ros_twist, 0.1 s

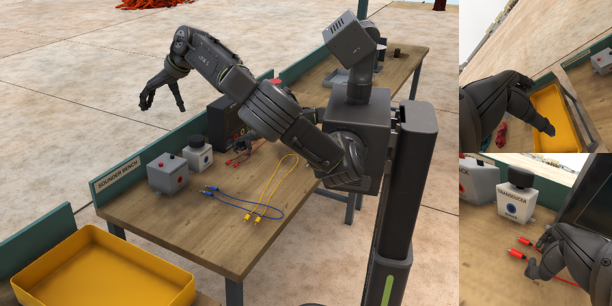R 516 -398 41, 12 40 -91, 96 -27 0, 14, tips 14 21 90, 14 58 92, 6 37 62, -8 34 56, -18 33 50. L 528 211 536, 0 0 -100, -100 0 0, 81, tips 13 10 103, 18 -89 104, 3 -90 105, -11 -90 102, -24 -88 86. Base. Camera 44 1099 973, 28 -81 -50, -95 -31 -3

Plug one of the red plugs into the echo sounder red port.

right_twist: {linear: {x: 0.030, y: 0.117, z: -0.100}, angular: {x: 0.00, y: 0.00, z: -0.08}}
right_gripper: {position: 0.014}
right_thumb: {thumb_x: 0.000, thumb_y: 0.000, thumb_z: 0.000}
right_index: {index_x: 0.000, index_y: 0.000, index_z: 0.000}
right_middle: {middle_x: 0.000, middle_y: 0.000, middle_z: 0.000}
right_ring: {ring_x: 0.000, ring_y: 0.000, ring_z: 0.000}
right_little: {little_x: 0.000, little_y: 0.000, little_z: 0.000}
left_twist: {linear: {x: 0.000, y: 0.000, z: 0.000}, angular: {x: 0.00, y: 0.00, z: 0.00}}
left_gripper: {position: 0.081}
left_thumb: {thumb_x: 0.000, thumb_y: 0.000, thumb_z: 0.000}
left_index: {index_x: 0.000, index_y: 0.000, index_z: 0.000}
left_middle: {middle_x: 0.000, middle_y: 0.000, middle_z: 0.000}
left_ring: {ring_x: 0.000, ring_y: 0.000, ring_z: 0.000}
left_little: {little_x: 0.000, little_y: 0.000, little_z: 0.000}
cmd_vel: {linear: {x: 0.000, y: 0.000}, angular: {z: 0.00}}
